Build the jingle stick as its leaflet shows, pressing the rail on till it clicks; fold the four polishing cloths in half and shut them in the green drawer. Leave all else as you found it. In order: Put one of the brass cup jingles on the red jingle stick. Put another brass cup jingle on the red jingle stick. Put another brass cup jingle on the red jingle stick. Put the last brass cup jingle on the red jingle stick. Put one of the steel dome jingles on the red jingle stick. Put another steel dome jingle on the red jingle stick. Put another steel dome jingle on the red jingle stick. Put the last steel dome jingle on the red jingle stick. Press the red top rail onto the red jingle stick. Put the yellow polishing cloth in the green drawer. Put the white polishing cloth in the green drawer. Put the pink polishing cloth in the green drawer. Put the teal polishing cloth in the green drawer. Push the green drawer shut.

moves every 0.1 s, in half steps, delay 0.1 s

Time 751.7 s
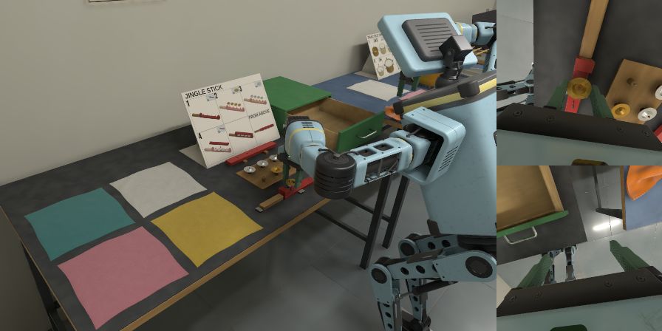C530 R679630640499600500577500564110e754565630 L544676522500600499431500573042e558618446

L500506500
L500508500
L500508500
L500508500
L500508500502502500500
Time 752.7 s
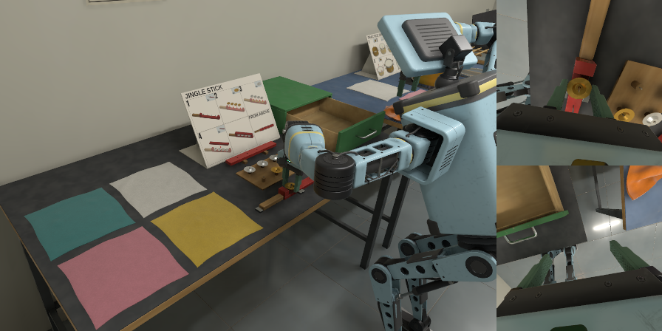C530 R679630640499600500577500564110e754565630 L544680522500600500432500573042e558618446

L500508500
L500508500
L500508500
L500506500
L500506500
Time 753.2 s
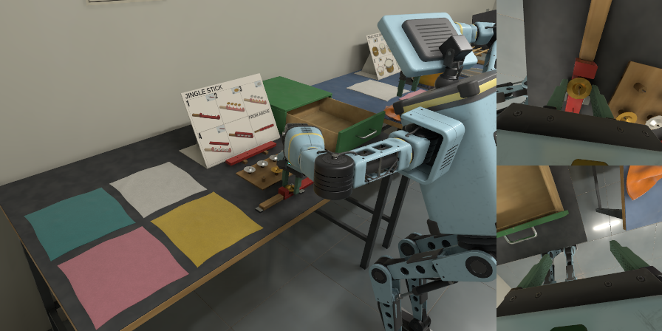C530 R679630640499600500577500564110e754565630 L544682522500600500432500573042e557618447

hold
L500502500
L500500500
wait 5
L500500500500500500516
hold
hold
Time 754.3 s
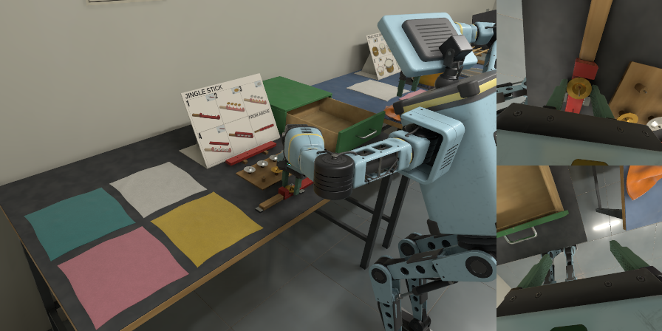C530 R679630640499600500577500564110e754565630 L544683522500600500432500573050e557618447

hold
L498496500
L498488500
L500474500
L502458500
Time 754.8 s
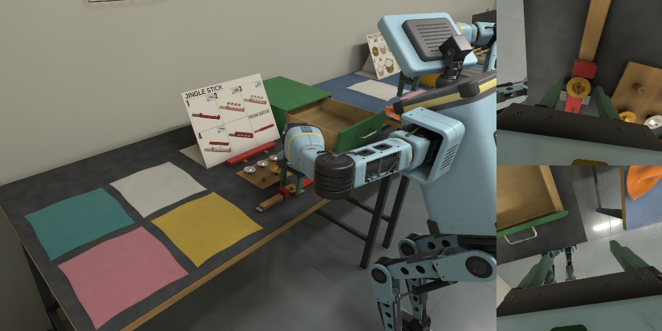C530 R679630640499600500577500564110e754565630 L544680522500600500432500573058e558618446

L497452510
L488458531
L481470550500502498500
L478484562
L475496565500500500500
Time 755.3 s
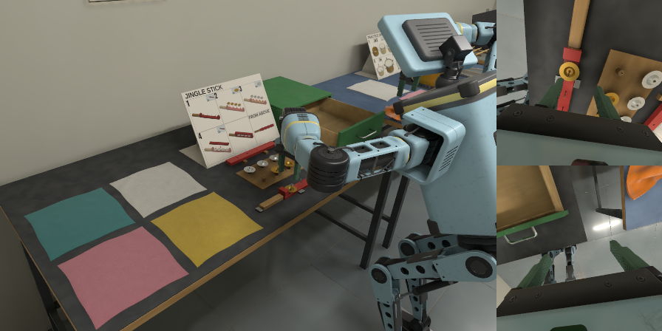C530 R679630640499600500577500564110e754565630 L540670532501600500432500573058e552616455

L475500567
L475504567e475494565
L476514563e480494562
L481526552e485498552
L490536527
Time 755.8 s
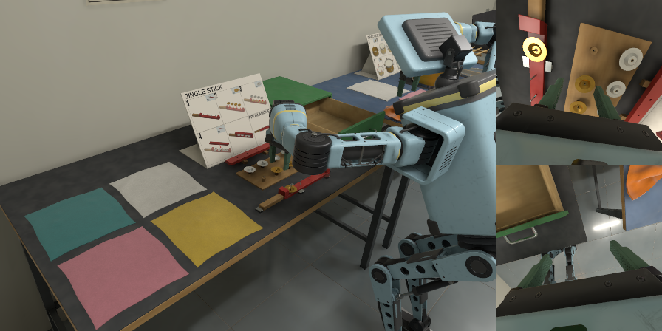C530 R679630640500600500577500564110e754565630 L534673549501600500432501573058e546615473

L497538508
L498530500
L500518500
L500508500
hold
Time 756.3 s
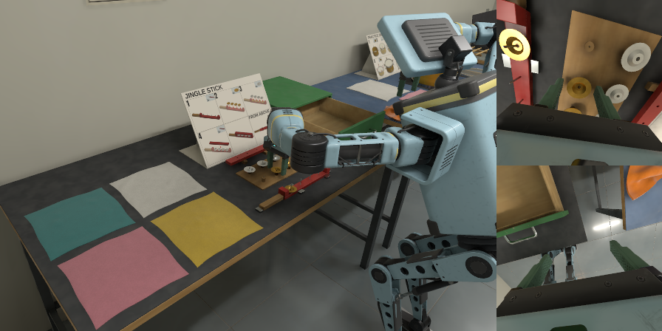C530 R679630640499600500577500564110e754565630 L534680550500600500432500573058e546617474

hold
L500500500500500500495
hold
L500500500500500500495
L500500500500500500495
L500500500500500500495
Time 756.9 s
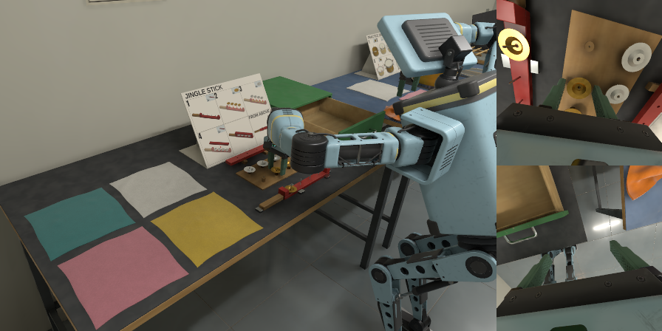C530 R679630640499600500577500564110e754565630 L534680550500600500432500573051e546617474

L500500500500500500495
L500500500500500500495
L500500500500500500495
hold
L500500500500500500495
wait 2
L500492500
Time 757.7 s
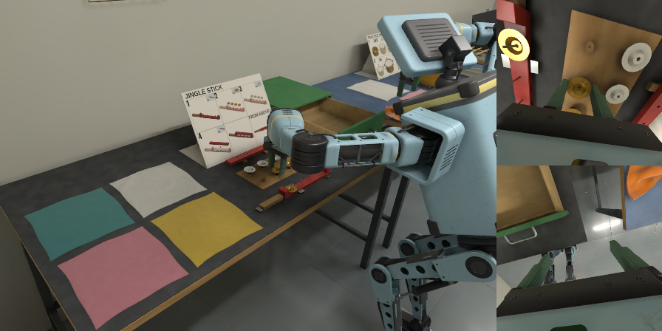C530 R679630640499600500577500564110e754565630 L534680550500600500432500573042e546617474

L500482500
L500468498
L504460497
L516462486
L530472472
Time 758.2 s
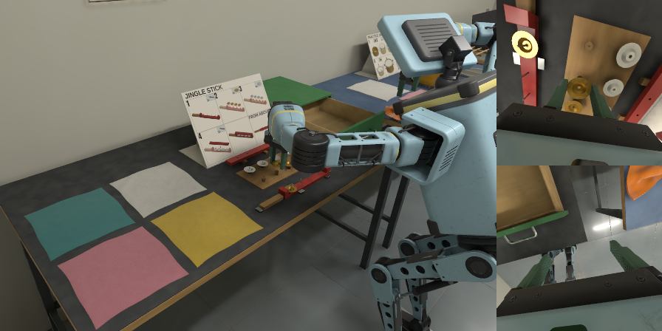C530 R679630640499600500577500564110e754565630 L535672549500600500432500573042e546616473

L539486463
L544496459
L546500460
L546500460
L546502460
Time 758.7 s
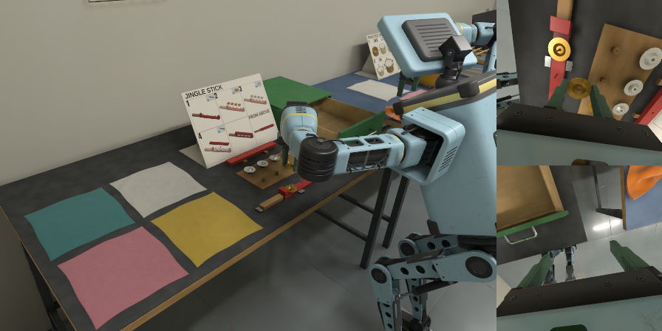C530 R679630640499600500577501564110e754565630 L547670538500600500432500573042e550616460

L541506461
L530516472
L518524484
L507524493
L502518498
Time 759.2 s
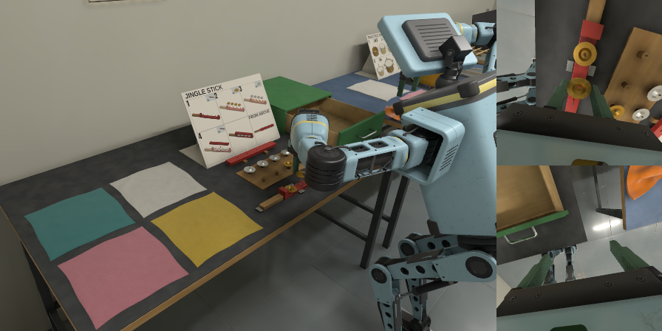C530 R679630640499600500577501564110e754565630 L554674531500600500432500573042e553617454

L500510500
hold
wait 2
L498500500500498502500
L498502500
L500506500
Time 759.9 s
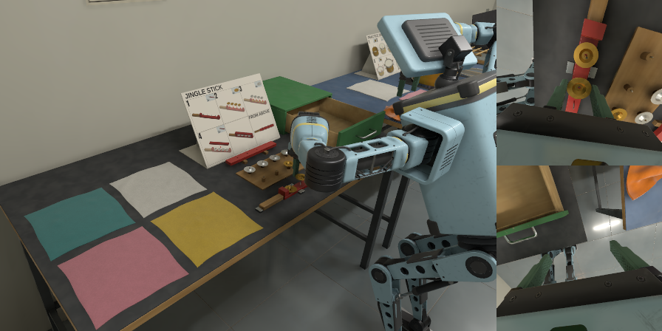C530 R679630640499600500577500564110e754565630 L554675531500600500432500573042e553618454

L500510500
L500510500
L500510500
L500510500
L500510500
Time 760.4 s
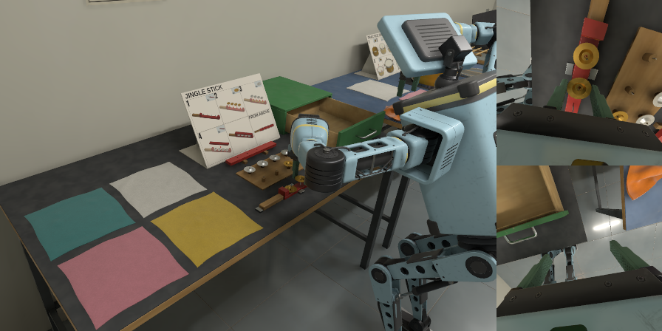C530 R679630640499600500577500564110e754565630 L554678531500600500431500573042e553618454

L500510500
L500510500
L500510500
L500510500
L500510500
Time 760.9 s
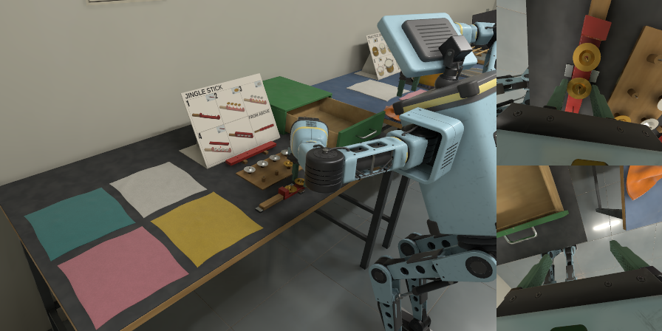C530 R679630640499600500577500564110e754565630 L554680531500600500431500573042e553619454

L500510500
hold
hold
hold
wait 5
L500500500500500500516
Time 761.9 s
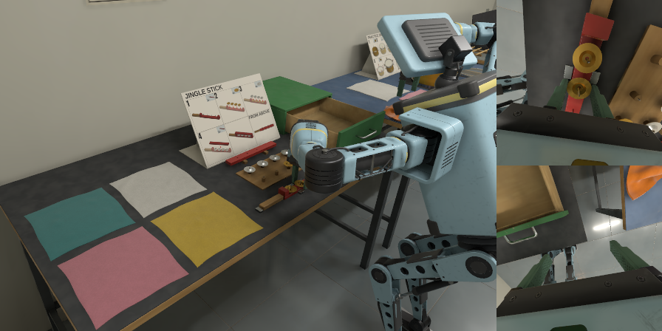C530 R679630640499600500577500564110e754565630 L554682531499600500431500573042e553619454

hold
hold
hold
L500496500
L500486500
L500474500
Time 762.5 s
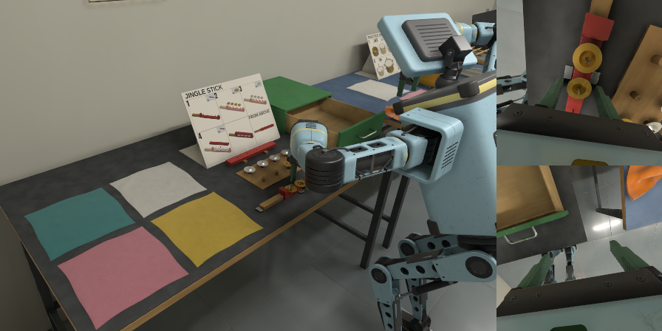C530 R679630640499600500577500564110e754565630 L554682531500600500431500573058e553619454

L500458502
L498452512
L491458535
L485472554
L483488568
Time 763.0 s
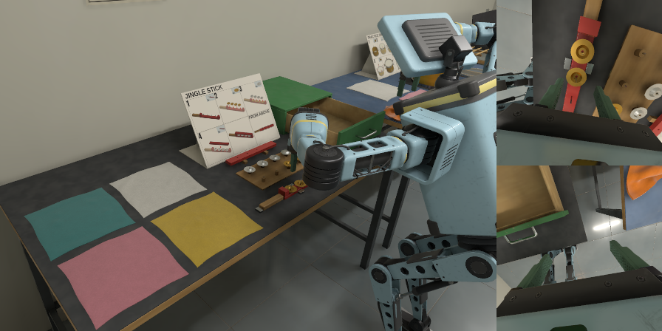C530 R679630640499600500577500564110e754565630 L553671536499600500431499573058e550617461

L482498572
L482502572
L482504572500500500500e483494570
L483512568e487496567
L484522556e492504558
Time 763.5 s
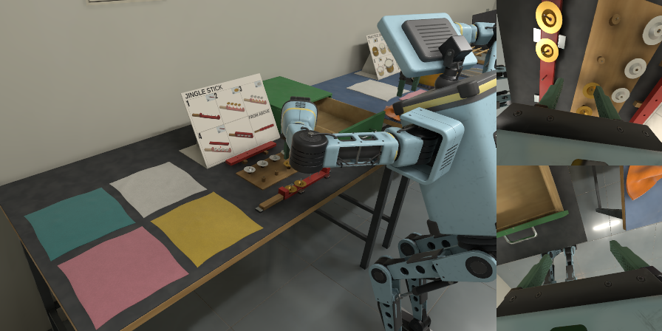C530 R679630640500600500577500564110e754565630 L548671554500600500431500573058e545617477

L492536531e496512530
L499542510e499514508
L500534500
L500516500
L500510498
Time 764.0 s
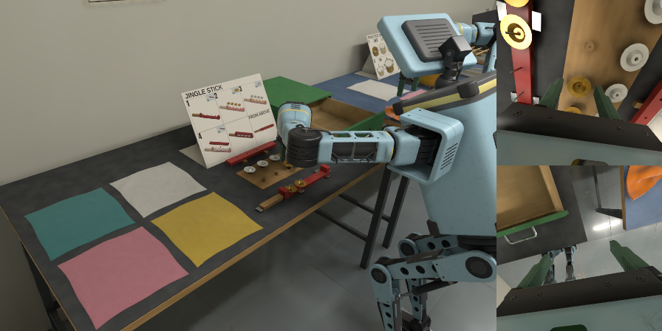C530 R679630640499600500577501564110e754565630 L546679562500600500431500573058e544619485

hold
hold
L500500500500500500495
hold
L500500500500500500495
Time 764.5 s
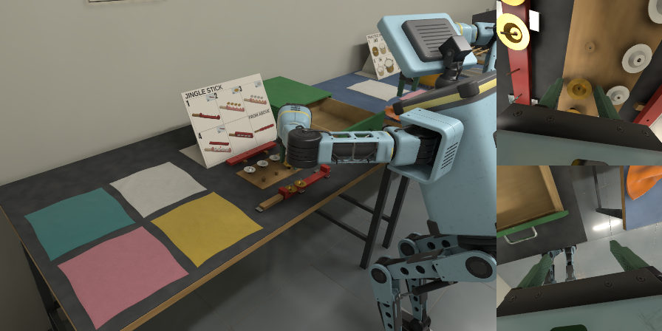C530 R679630640499600500577500564110e754565630 L546680562500600500431500573053e544619485

hold
L500498500500500500495
hold
L500500500500500500495
hold
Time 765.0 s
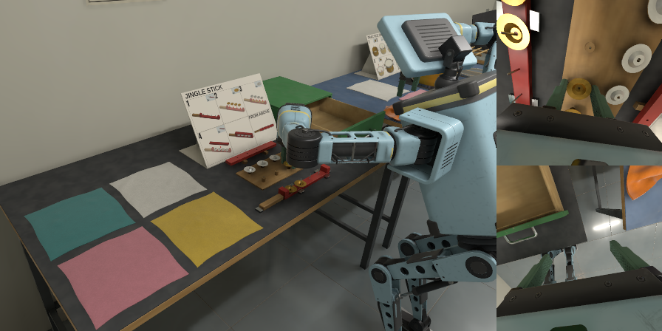C530 R679630640499600500577500564110e754565630 L546680562500600500431500573043e544619485

L500500500500500500495
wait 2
L500492500
L500482500
L500468500
L503460496
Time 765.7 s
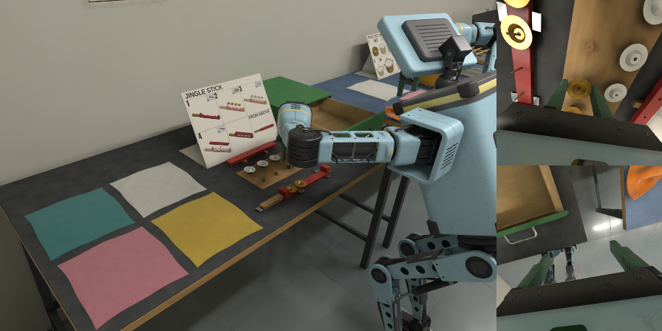C530 R679630640499600500577500564110e754565630 L546676562500600500431500573042e544618485

L514464484
L527472467
L534484458
L537494452
L539500453e508496453
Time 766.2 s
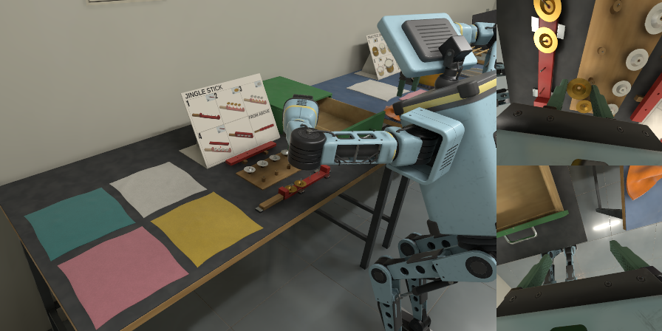C530 R679630640499600500577501564110e754565630 L553670553499600500431500573042e545617476

L539502453500502498500e511494459
L539502453
L536504454
L525516467
L515524482
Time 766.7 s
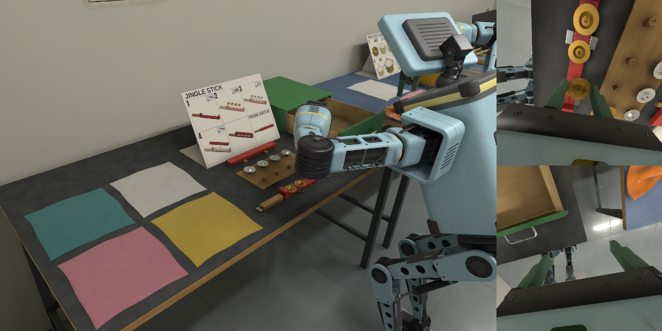C530 R679630640499600500577500564110e754564630 L563671541500600500432500573042e548617465

L507524493
L502518498
L500510500
hold
hold
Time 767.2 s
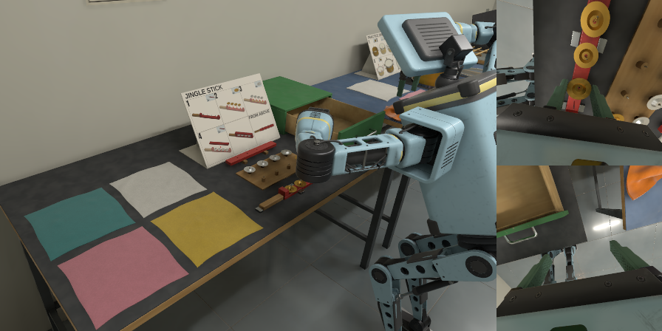C530 R679630640499600500577500564110e754564630 L564675540500600500432500573042e549618464

hold
L500502502
L500502502500498500500
L500506500
L500508500
L500508500
L500508500
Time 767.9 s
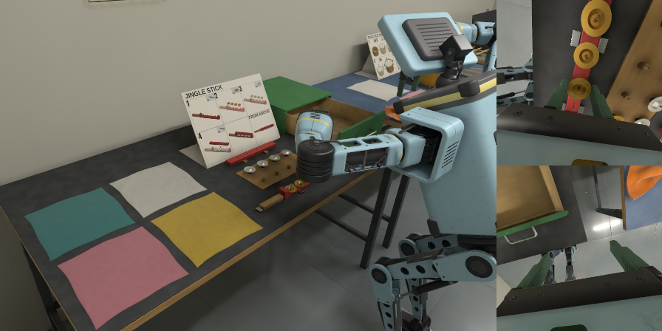C530 R679630640499600500577500564110e754564630 L564677540500600500431500573042e548618465

L500510500
L500510500
L500508500
L500508500
L500508500
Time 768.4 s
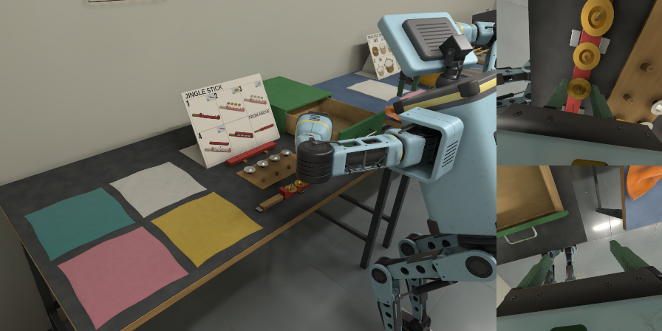C530 R679630640499600500577500564110e754564630 L564679540500600500431500573042e548619465

L500508500
L500510500
L500510500
L500508500
L500508500
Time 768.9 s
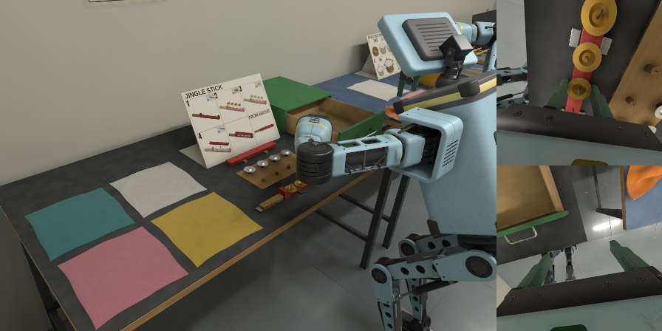C530 R679630640499600500577500564110e754564630 L564682540500600500431500573042e548620465

hold
hold
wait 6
L500500500500500500516
hold
hold
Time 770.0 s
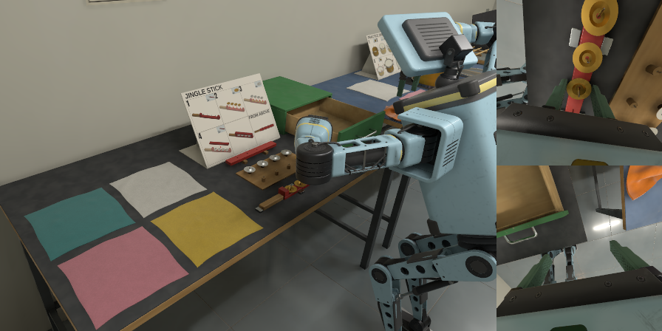C530 R679630640499600500577500564110e754564630 L564682540500600500431500573058e548620465

hold
L500496500
L500486500
L500470500
L500452502
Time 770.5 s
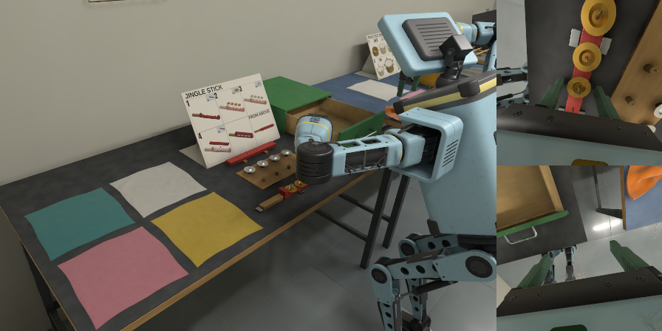C530 R679630640499600500577500564110e754564630 L564679540500600500431500573058e548619465

L498450516
L495462542
L492476563
L490490575
L490498577
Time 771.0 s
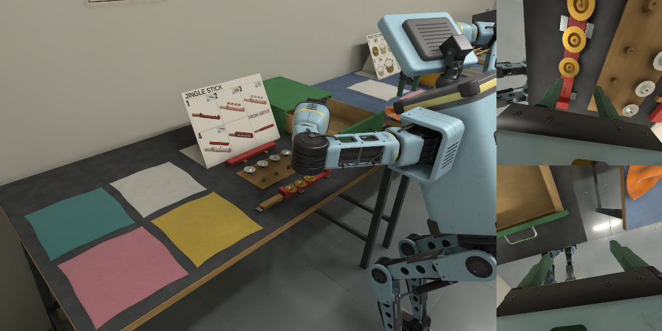C530 R679630640499600500577500564110e754564630 L562670553500600500431500573058e545617478

L490500577e491494582
L490504577500502502500
L490512575
L492524558
L496538530
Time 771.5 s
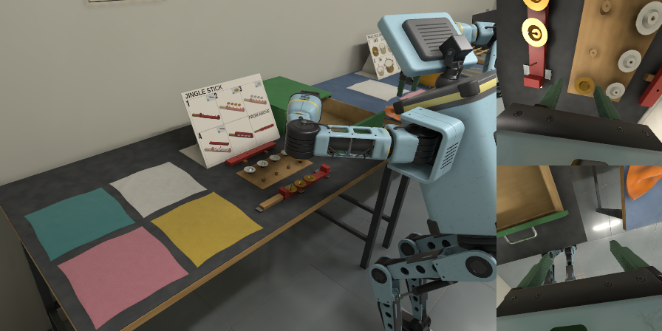C530 R679630640499600500577500564110e754564630 L560673573500600499432501573058e544618497

L499540510
L500530502
L500520500
hold
hold
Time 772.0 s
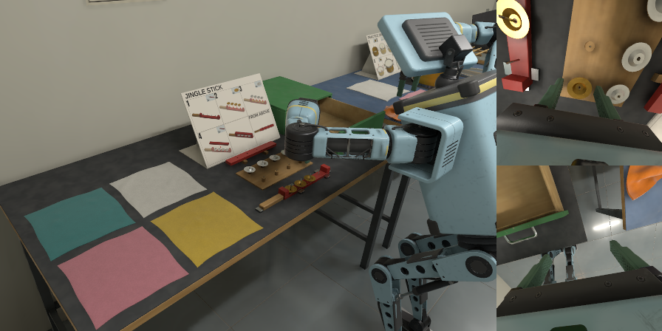C530 R679630640499600500577500564110e754564630 L559680574500600499432500573058e544621499

hold
L500500500500500500495
hold
L500500500500500500495
hold
L500500500500500500495
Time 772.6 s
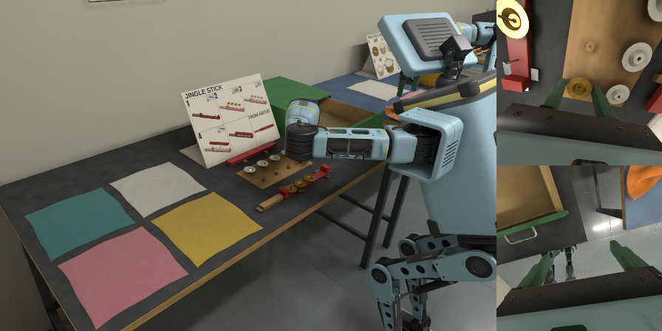C530 R679630640499600500577500564110e754564630 L559680574499600499432500573049e544621499

hold
L500500500500500500495
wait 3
L500500500500500500495
hold
hold
L500492500
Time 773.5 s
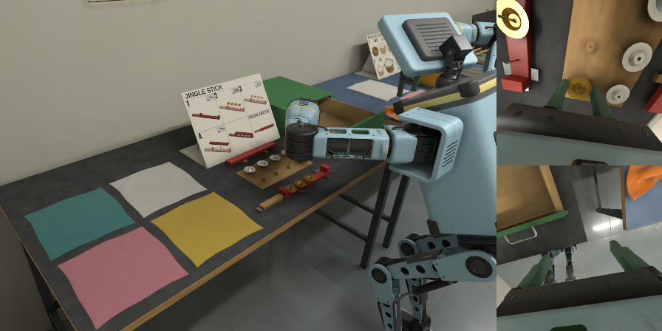C530 R679630640499600500577500564110e754564630 L559680574499600499432500573042e544621499

L500482500
L500468498
L503458494e499476494
L511460481
L521472464
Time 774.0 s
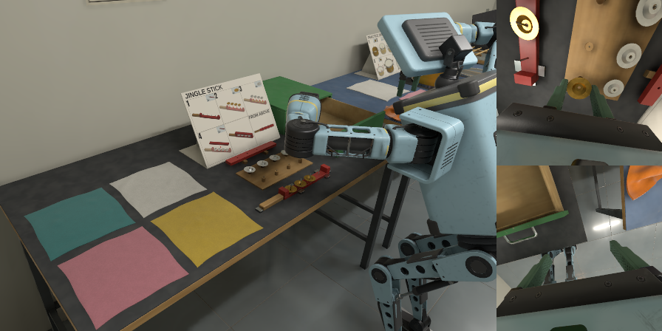C530 R679630640499600500577501564110e754565630 L561672572499600500432500573042e544617497

L528486453500498498500
L531496450
L531500448
L533500446
L533502446
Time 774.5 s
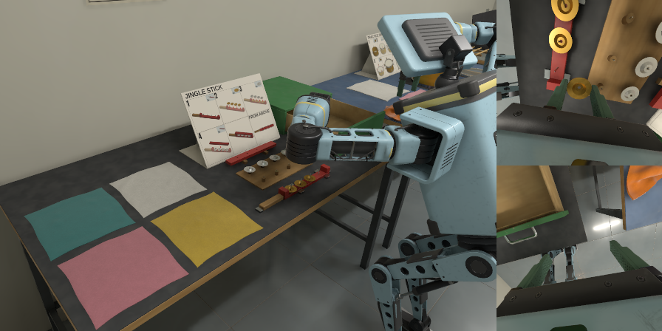C530 R679630640499600500577501564110e754565630 L569670558500600500431500573042e544617485

L531506450
L521516464
L511524479e503502480
L505524493
L502518498
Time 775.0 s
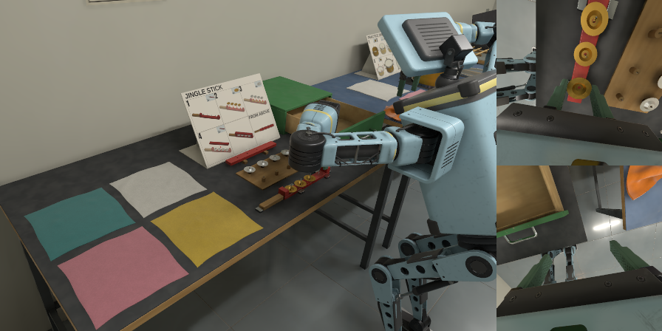C530 R679630640499600500577500564110e754564630 L574674550500600500431500573042e545618478

L500510500
hold
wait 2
L500502500
L500504502
L500506502
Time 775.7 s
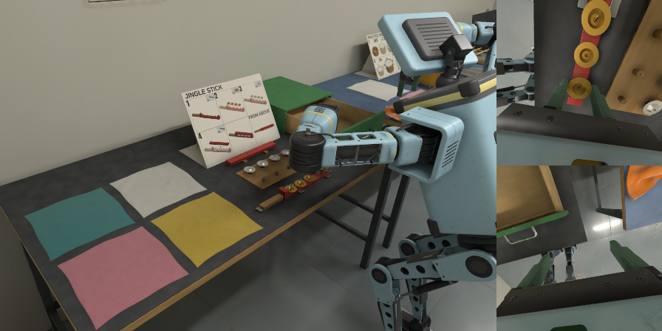C530 R679630640499600500577500564110e754564630 L574675550500600500431500573042e545619478

L500508500
L500508500
L500508500
L500510500
L500510500
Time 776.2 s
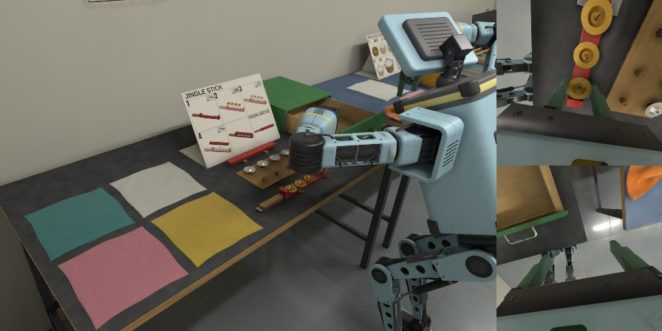C530 R679630640499600500577500564110e754564630 L574678550500600500431500573042e545620478

L500508500
L500508500
L500508500
L500510500
L500510500
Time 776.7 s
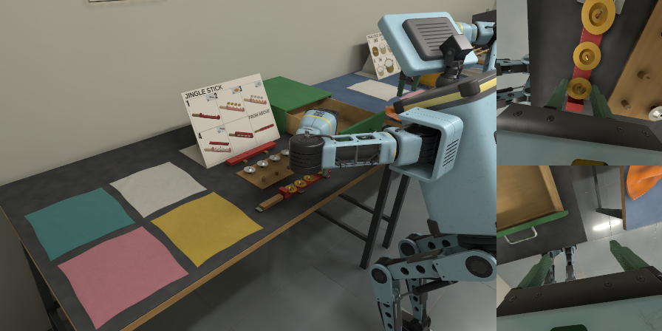C530 R679630640499600500577500564110e754564630 L574680550500600500431500573042e545621478

L500508500
L500508500
L500508500
L500506500
hold
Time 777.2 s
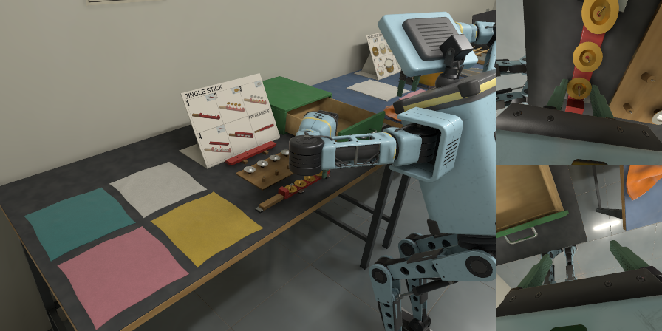C530 R679630640499600500577500564110e754564630 L574682550500600500431500573042e545622478

L500500500
hold
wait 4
L500500500500500500516
hold
hold
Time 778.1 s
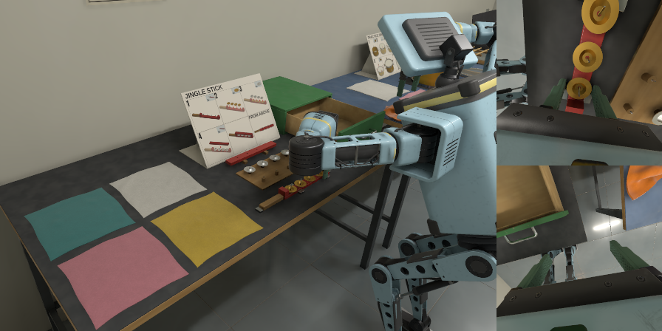C530 R679630640499600500577500564110e754564630 L574682550500600500431500573058e545622478

hold
L500498500
L500488500
L500474500
L500458500
L495450507
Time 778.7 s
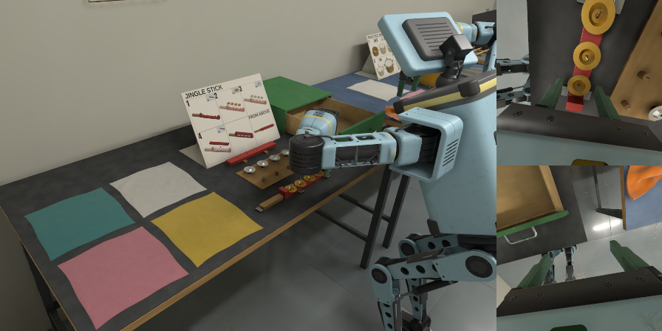C530 R679630640499600500577500564110e754564630 L574677550500600500431500573058e545620478

L482458526500502500500
L470470544
L460484555
L456496559
L456500559e498494548
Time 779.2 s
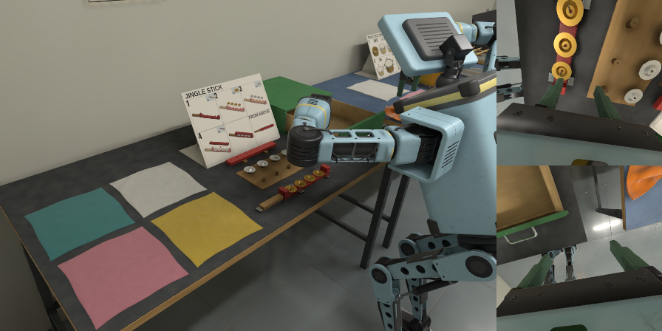C530 R679630640499600500577500564110e754564630 L565670562500600500432501573058e544618488

L456500561
L456498561502500502500
L458500561
L456500561
L458504559
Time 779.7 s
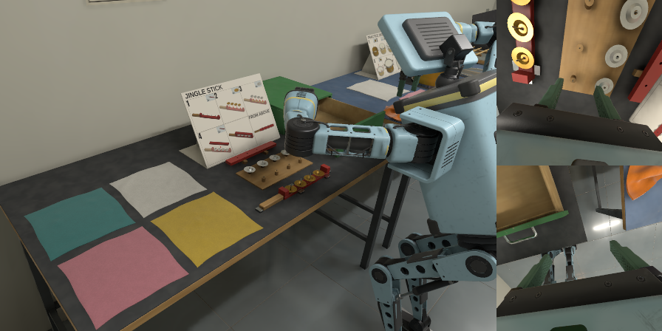C530 R679630640499600500577500564110e754564630 L555670577500600500432500573058e544618499

L461516553e508502549
L468530542e507506539
L483540524
L495542507
L498532500
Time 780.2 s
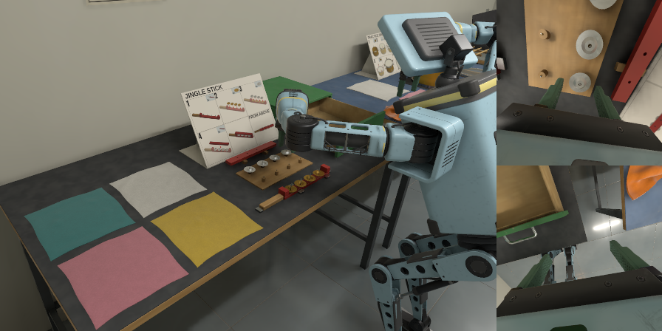C530 R679630640499600500577500564110e754564630 L547677588500600500432500573058e546620510

L500522500
hold
L500502500
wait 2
L500502500
L498504500500500500495
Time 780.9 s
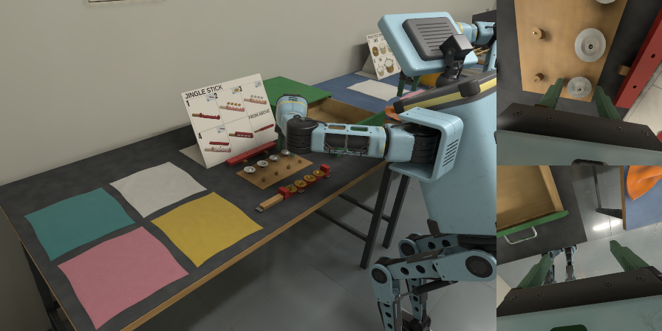C530 R679630640499600500577500564110e754564630 L547681588500600500432500573058e546622510

hold
L500500498500500500495
L500500498
L500500500500500500495
hold
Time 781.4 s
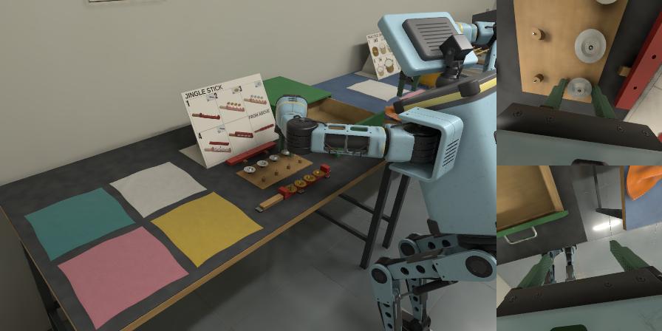C530 R679630640499600500577500564110e754564630 L546681587500600500432499573043e546622510

L500500500500500500495
L500500500
L500500500500500500495
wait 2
L500490500
L500478500
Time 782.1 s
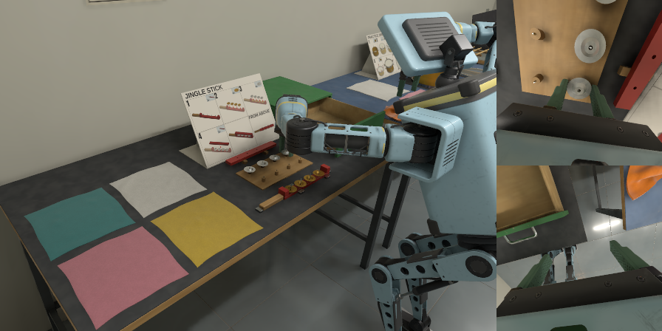C530 R679630640499600500577500564110e754564630 L546681588500600500432500574042e546622510

L500462500
L503454496
L515456480
L527466463e493480463
L537482450
